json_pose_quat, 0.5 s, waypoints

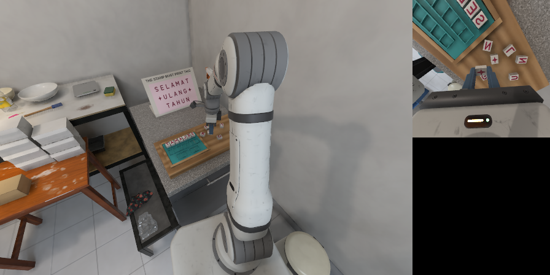R 539 -67 103, 0 -1 -100, 93 -36 0, 25. Base. Head -17 46. Camera 1 126 637, 66 -20 -72, -29 -96 0
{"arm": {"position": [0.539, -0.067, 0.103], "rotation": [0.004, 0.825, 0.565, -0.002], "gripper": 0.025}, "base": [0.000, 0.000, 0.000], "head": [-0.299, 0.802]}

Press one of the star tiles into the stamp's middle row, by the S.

{"arm": {"position": [0.537, 0.014, 0.089], "rotation": [0.001, 0.618, 0.786, -0.001], "gripper": 0.000}}
